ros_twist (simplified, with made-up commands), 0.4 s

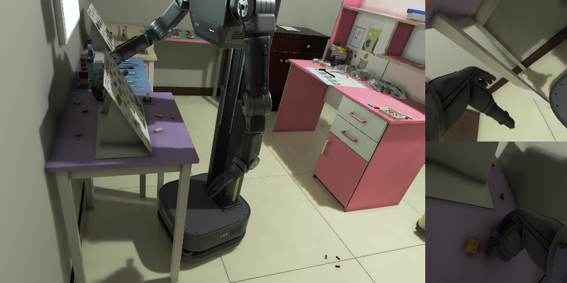R 442 -329 758, 0 0 -100, 82 58 0, 6, tips 14 24 90, 15 50 91, 5 36 62, -8 34 55, -18 33 50. L 115 246 539, 22 9 -97, -97 8 -21, 81, tips 13 10 103, 18 -89 104, 3 -90 105, -11 -90 102, -24 -88 86. Base. Camera 709 987 1361, -50 -70 -51, -85 51 13

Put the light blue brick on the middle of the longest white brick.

right_twist: {linear: {x: -0.009, y: 0.000, z: 0.026}, angular: {x: 0.00, y: 0.00, z: 0.04}}
right_gripper: {position: 0.000}
right_thumb: {thumb_x: 0.002, thumb_y: 0.006, thumb_z: -0.001}
right_index: {index_x: 0.003, index_y: -0.005, index_z: -0.002}
right_middle: {middle_x: 0.000, middle_y: 0.000, middle_z: -0.011}
right_ring: {ring_x: 0.000, ring_y: 0.000, ring_z: -0.008}
right_little: {little_x: 0.002, little_y: -0.001, little_z: -0.007}
left_twist: {linear: {x: 0.000, y: 0.000, z: 0.000}, angular: {x: 0.00, y: 0.00, z: 0.00}}
left_gripper: {position: 0.081}
left_thumb: {thumb_x: 0.000, thumb_y: 0.000, thumb_z: 0.000}
left_index: {index_x: 0.000, index_y: 0.000, index_z: 0.000}
left_middle: {middle_x: 0.000, middle_y: 0.000, middle_z: 0.000}
left_ring: {ring_x: 0.000, ring_y: 0.000, ring_z: 0.000}
left_little: {little_x: 0.000, little_y: 0.000, little_z: 0.000}
cmd_vel: {linear: {x: 0.000, y: 0.000}, angular: {z: 0.000}}
